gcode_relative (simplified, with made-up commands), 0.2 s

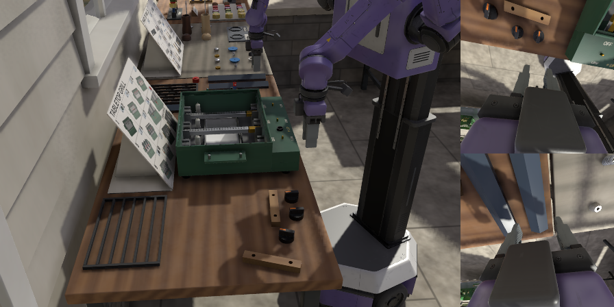R 195 -577 64, 0 0 -100, -39 -92 0, 70. L 490 246 197, 0 0 -100, -39 -92 0, 32. Base. Camera 1127 1092 814, -36 -76 -53, -90 44 -2

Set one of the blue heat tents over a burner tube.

T1 G91 G1 X2.5 Y-1.4 Z-23.8
